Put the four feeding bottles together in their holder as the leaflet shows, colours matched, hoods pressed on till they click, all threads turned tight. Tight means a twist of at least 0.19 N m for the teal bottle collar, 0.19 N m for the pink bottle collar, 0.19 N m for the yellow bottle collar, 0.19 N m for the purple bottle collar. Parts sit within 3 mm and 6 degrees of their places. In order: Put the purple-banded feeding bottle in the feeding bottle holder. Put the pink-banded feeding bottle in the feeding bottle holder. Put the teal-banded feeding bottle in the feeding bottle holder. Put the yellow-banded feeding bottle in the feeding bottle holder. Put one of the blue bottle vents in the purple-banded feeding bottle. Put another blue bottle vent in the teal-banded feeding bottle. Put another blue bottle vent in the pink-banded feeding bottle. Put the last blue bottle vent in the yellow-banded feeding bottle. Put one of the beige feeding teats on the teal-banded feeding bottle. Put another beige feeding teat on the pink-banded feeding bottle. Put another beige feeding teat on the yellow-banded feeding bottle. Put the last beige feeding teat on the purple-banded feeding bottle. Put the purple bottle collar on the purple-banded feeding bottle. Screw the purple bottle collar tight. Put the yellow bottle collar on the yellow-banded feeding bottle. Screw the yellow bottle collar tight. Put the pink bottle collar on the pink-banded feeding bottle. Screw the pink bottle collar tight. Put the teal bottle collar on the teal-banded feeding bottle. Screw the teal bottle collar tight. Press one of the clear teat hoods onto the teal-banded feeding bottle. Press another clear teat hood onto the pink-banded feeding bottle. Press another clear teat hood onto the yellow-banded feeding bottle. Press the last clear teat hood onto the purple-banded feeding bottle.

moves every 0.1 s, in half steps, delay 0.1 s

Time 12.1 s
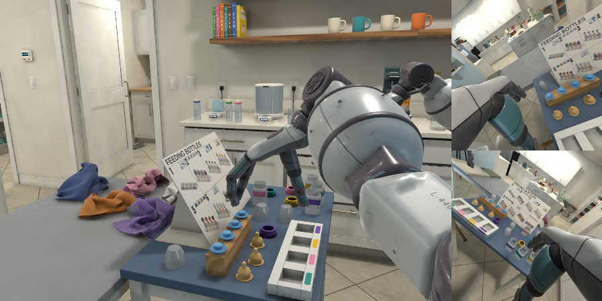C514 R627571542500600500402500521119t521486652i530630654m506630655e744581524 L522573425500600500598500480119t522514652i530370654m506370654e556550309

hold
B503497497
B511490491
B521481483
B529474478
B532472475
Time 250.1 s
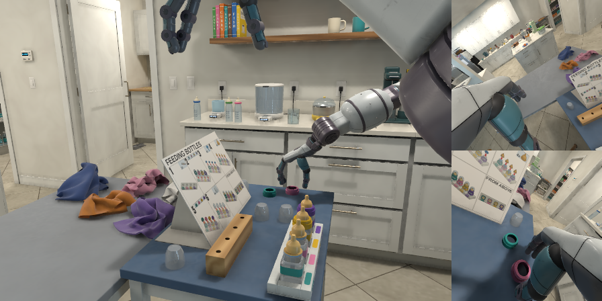C514 R566622586500600501418500557076t521509653i530606655m506606655e694520575 L496493401500600500596500471119t522514652i530370654m506370654e546503301

hold
R497514500t500505500i500496500m500496500
R492528499t500507500i500495500m500495500
R492536499i500495500m500495500
R494528499t500505500i500495500m500495500
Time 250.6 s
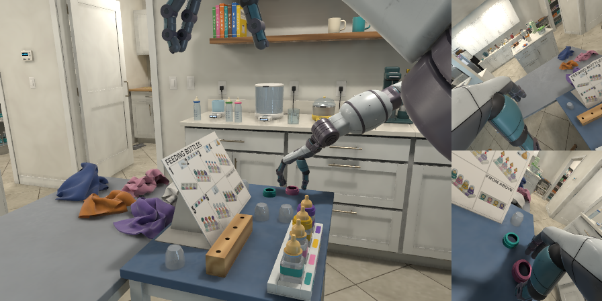C514 R565626586500600500418500557068t521514653i530602655m506603655e691521575 L497493401500600500596500471119t522514652i530370654m506370654e546503301

R498516501t500504500i500495500m500495500
Rt500504500i500495500m500495500
Rt500503500i500495500m500495500
Rt500504500i500495500m500495500
Ri500495500m500495500
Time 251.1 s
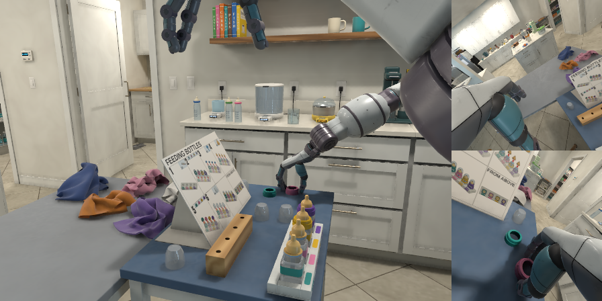C514 R565629586500600500418500557055t521520653i530595655m506595655e690521575 L497493401500600500596500471119t522514652i530370654m506370654e546503301

Rt500504500i500495500m500495500
Rt500499500i500499500m500495500
Rt501500500i500499500m500499500
Rt501507499i500496499m500499499
Rt501516498i500491498m500497498
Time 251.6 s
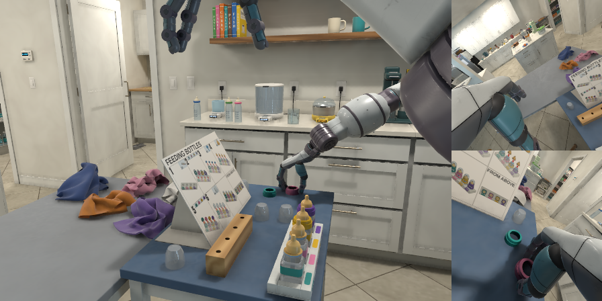C514 R565629586500600501418500557049t522521653i530591655m506591654e690521575 L497493401500600500596500471119t522514652i530370654m506370654e546503301

Rt501519497i500489498m500495498
hold
Rt501518497i499488498m501494499
R499488496
R497464490
R493444469500492500500
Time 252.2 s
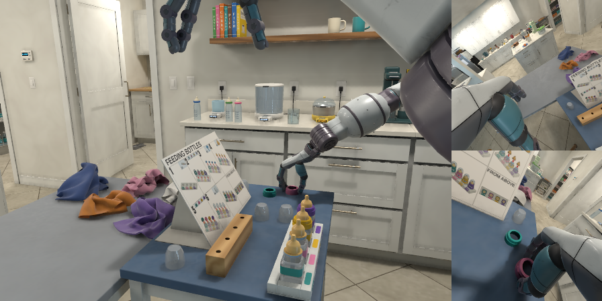C514 R565626585500600501418500557047t521523653i530590654m506590654e691521575 L496493401500600500596500471119t522514652i530370654m506370654e546503301

R488436440500480500500
R484442417502466499500
R481450407500454497500e500488500
R481460407502446496500e493486501
R478464407500442497500e486484501
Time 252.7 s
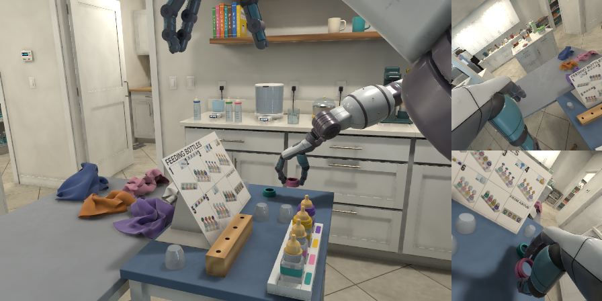C514 R562613568501600502406500534047t521523653i530590654m506590654e694518575 L497493401500600500596500471119t522514652i530370654m506370654e546503301

R479470408500440497500
R479470408500440497500
R479470408502442496500
R479470408500442497500
R479470408500442497500e449478500
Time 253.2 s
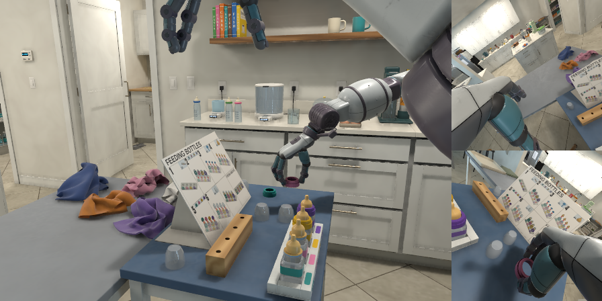C514 R557605546502600506401503484047t521523653i530590654m506590654e687515575 L497493401500600500596500471119t522514652i530370654m506370654e546503301

R479470408502442499500
R478466410502442499500
R478466410502442499500
R478464412502440499500
R479466411502440499500e426480491
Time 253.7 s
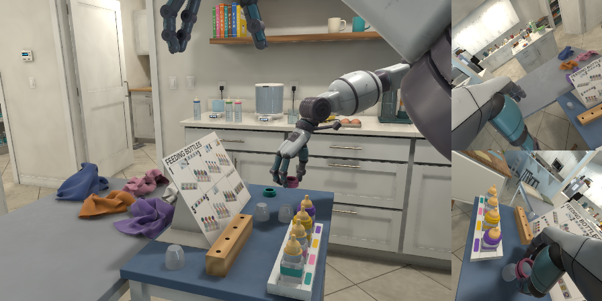C514 R551596521499600509425505434047t521523653i530590654m506590654e672511574 L497493401500600500596500471119t522514652i530370654m506370654e546503301

R481468410502442499500e423480488
R483474406503442500500e418486485
R487480405503442500500e419492483
R493488403503442500500e415490479
R491486404503442500500
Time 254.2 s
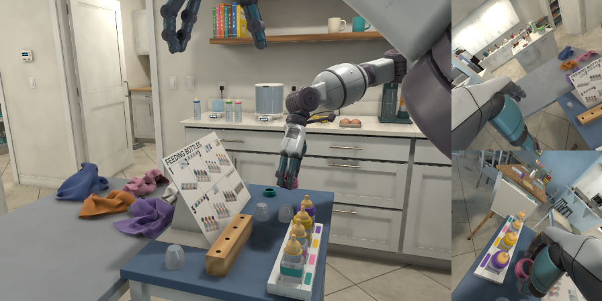C514 R548590500494599511463507407047t521523653i530590654m506590654e653507571 L497494401501600500596499471119t522514652i530370654m506370654e546503301

R493490403503442500500
R496496403503442500500
R496498403501442502500e411500464
R496500400501446502500e409496458
R497502394501454502500e406500451
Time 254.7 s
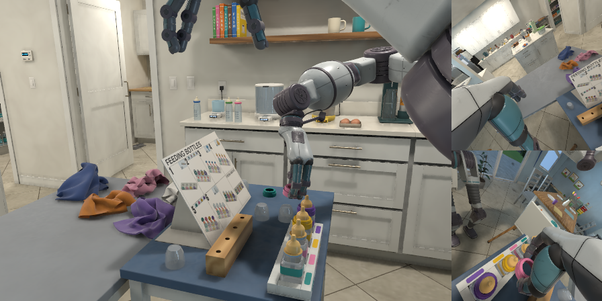C514 R546588472487599508517510402047t521523653i530590654m506590654e630507562 L497493401500600500596500471119t522514652i530370654m506370654e546503301

R497506399501464502500e419500455
R499512416500478500500e433502459
R497522443e459506474
R500540472e476520486 L501500502
R501554492498500501500e487526493
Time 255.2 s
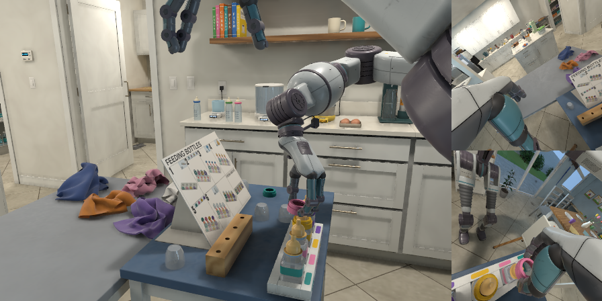C514 R546592454485599506534511407047t521523653i530590654m506590654e615508553 L496493400500600500596500471119t522514652i530370654m506370654e546503301

R503564500e493532498
R501550502e496524498
R500524500
hold
hold
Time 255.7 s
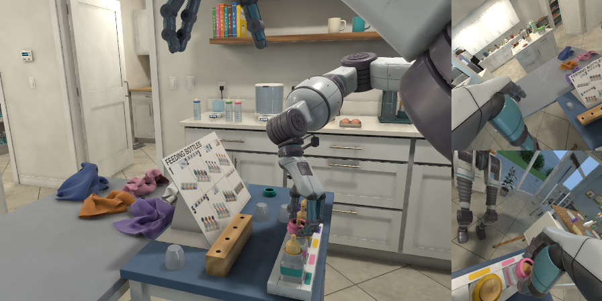C514 R546603454485599506534510407047t521523653i530590654m506590654e614513553 L497493401500600500596500471119t522514652i530370654m506370654e546503301

hold
R502512499500498500500
R503522500
R500520500
R494508502499500498500
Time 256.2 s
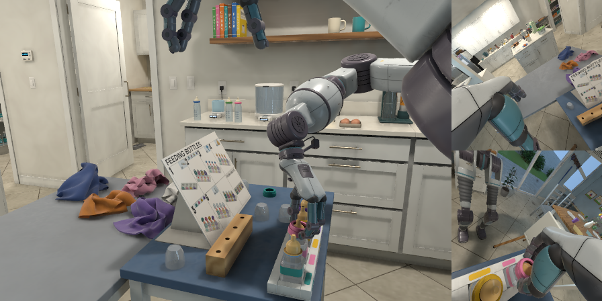C514 R546605454485599505535510407047t521523653i530590654m506590654e614514553 L497493401500600500596500471119t522514652i530370654m506370654e546503301

R491502502496500493500
R493502504495500484500
R493502504494500479500
R494504502492500481500
R498506501496500488500
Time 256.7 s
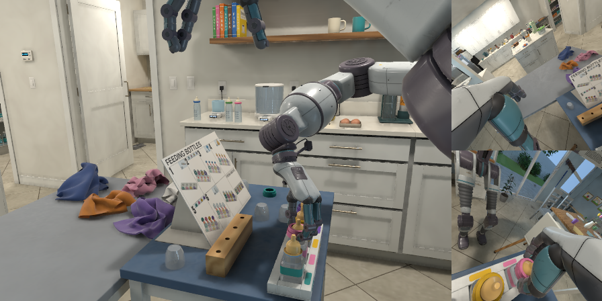C514 R545606454497600500536501407047t521523653i530590654m506590654e611519551 L497493401500600500596500471119t522514652i530370654m506370654e546503301

R500506500e492500494
R502504499
hold
hold
hold
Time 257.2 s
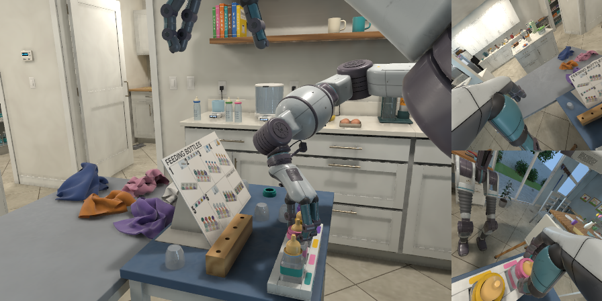C514 R545607454499600500536500407047t521523653i530590654m506590654e610519550 L497493401500600500596500471119t522514652i530370654m506370654e546503301

hold
Re505524503
Re509548505
Re512560506
Re515560506
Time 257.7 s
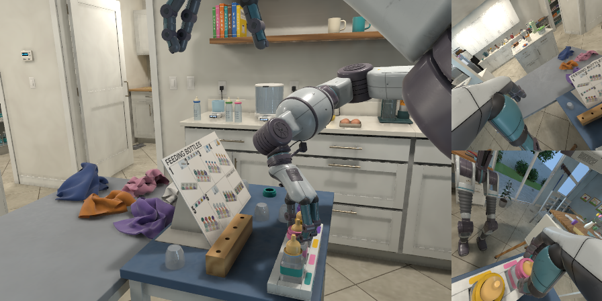C514 R545607454499600500536500407047t521523653i530590654m506590654e612526551 L497493401500600500596500471119t522514652i530370654m506370654e546503301

Re513560503
Re513560500
Re512560498
Re512558496
R501504502e511560494
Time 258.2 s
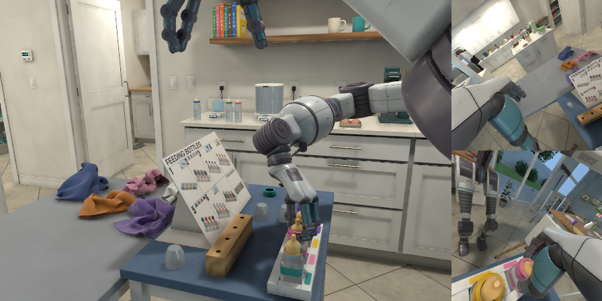C514 R545607454499600500536500407047t521523653i530590654m506590654e615541551 L497493401500600500596500471119t522514652i530370654m506370654e546503301

Re511556491
hold
hold
Re500508497
hold
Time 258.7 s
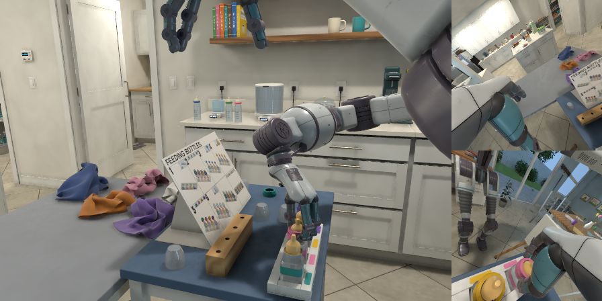C514 R545607454499600500536500407047t521523653i530590654m506590654e617548550 L497493401500600500596500471119t522514652i530370654m506370654e546503301

hold
R500504500500504500500
R500504500500522500500t503522496i500486497m500493498
R500506500502546499500
R500506500500570500500t503523496
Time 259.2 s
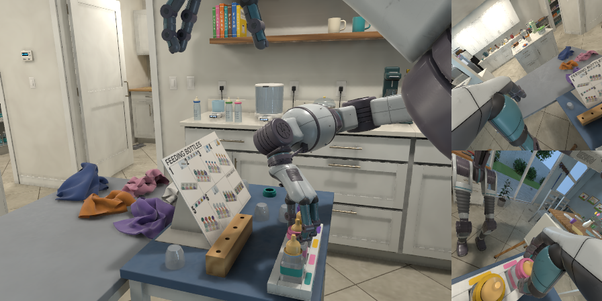C514 R545607454500600501522501402047t521523653i530590654m506590654e620549552 L497493401500600500596500471119t522514652i530370654m506370654e546503301

R499506498500588500500e563488542
R500506500498590501500i499486497
R499506498498582501500
R499506498500578503500e545508520
R499506498500576503500
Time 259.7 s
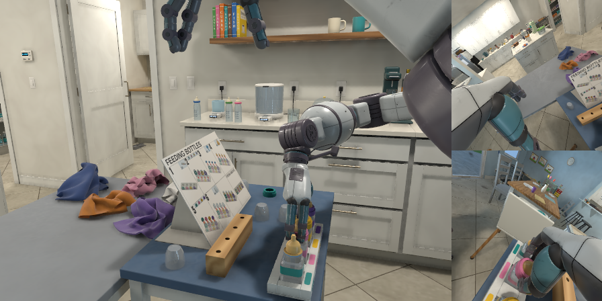C514 R545607453501600501458501409047t521523653i530590654m506590654e632547560 L497493401500600500596500471119t522514652i530370654m506370654e546503301

R500506500500576503500
R498506501501578502500
R497506500501582502500
R497506500501584502500
R497506500501592502500
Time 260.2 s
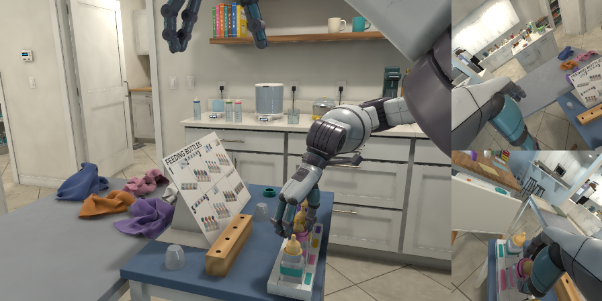C514 R544607453501600501410501457047t521523653i530590654m506590654e634554558 L497493401500600500596500471119t522514652i530370654m506370654e546503301

R496506501503600500500e449552454
R496506501503606500500
R496506501504606502500e421556425
R498506501506594501500
R498506501506576501500
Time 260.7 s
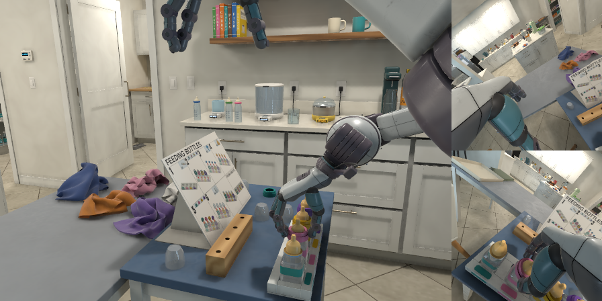C514 R544607453501600499412501548047t521523653i530590654m506590654e620568544 L497493401500600500596500471119t522514652i530370654m506370654e546503301

R498504501504548499500
R498504501504522499500
hold
hold
hold
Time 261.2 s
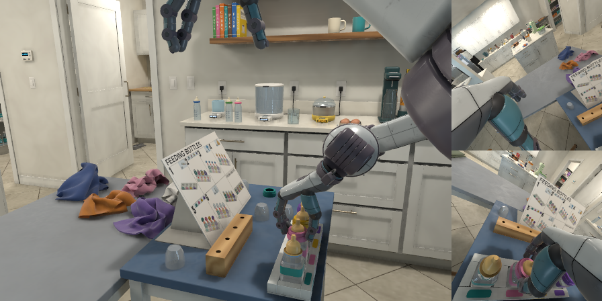C514 R544607453501600500424501566047t521523653i530590654m506590654e615572538 L497493401500600500596500471119t522514652i530370654m506370654e546503301

Rt502515497i500491498m500496499
Rt500504500i500498500m500499500
Rt500499500i500501500m500501500
hold
Rt501500500i500501500m500501500
R500502500500496500500t500499500i500501500m500501500
R502500499500476500500t500497500i500504500m500504500e513478525
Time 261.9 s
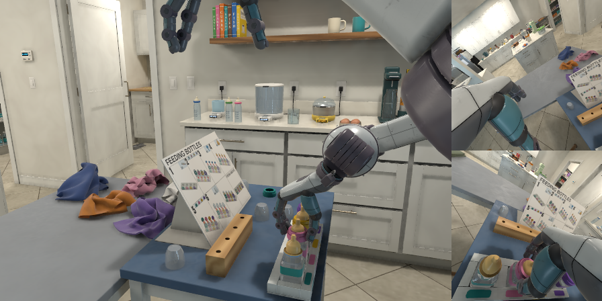C514 R544608453501600501423501564052t521520653i530592654m505592654e615572538 L497493401500600500596500471119t522514652i530370654m506370654e546503301

R503498497500450500500t500494500i500509500m500508500
R504496499499418498500t500495500i499507500
R506498501497398500500t500498500e579442580
R504498502496392501500
R504498502496394501500e573438567
